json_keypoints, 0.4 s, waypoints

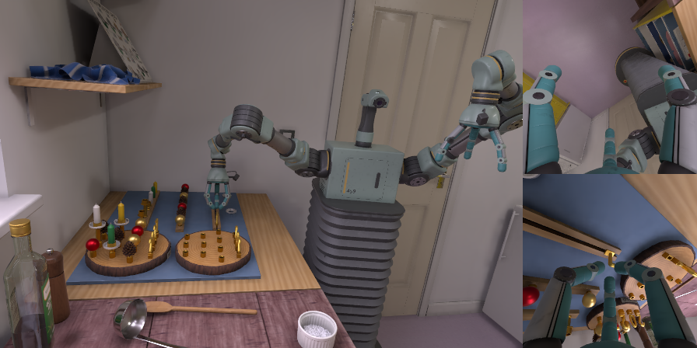R 109 -561 98, 29 5 -96, 94 17 29, 17, tips 0 -17 146, 14 8 146, -15 8 146. L 421 165 418, 0 0 -100, 0 -100 0, 142, tips 0 82 147, 71 -41 147, -71 -41 147. Base. Camera 1285 -412 568, -96 1 -27, -1 100 8
{"right": {"points": [74.0, -567.1, 212.6, 91.0, -564.5, 92.4, 126.2, -558.1, 103.3], "thumb": [0.0, -17.0, 146.3], "index": [13.9, 8.2, 146.0], "middle": [-14.9, 8.1, 146.3]}, "left": {"points": [420.8, 165.3, 537.6, 420.6, 84.3, 417.6, 420.4, 246.4, 417.6], "thumb": [0.0, 82.0, 146.6], "index": [71.1, -41.1, 146.5], "middle": [-71.1, -41.0, 146.5]}, "base": [0.0, 0.0, 0.000]}

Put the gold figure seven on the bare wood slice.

{"right": {"points": [87.3, -564.2, 169.0, 104.1, -561.4, 48.8, 139.7, -555.0, 59.8], "index": [14.1, 8.4, 146.1], "middle": [-15.1, 8.1, 146.2]}, "left": {"points": [420.8, 165.2, 537.6, 420.6, 84.1, 417.6, 420.5, 246.2, 417.6]}}
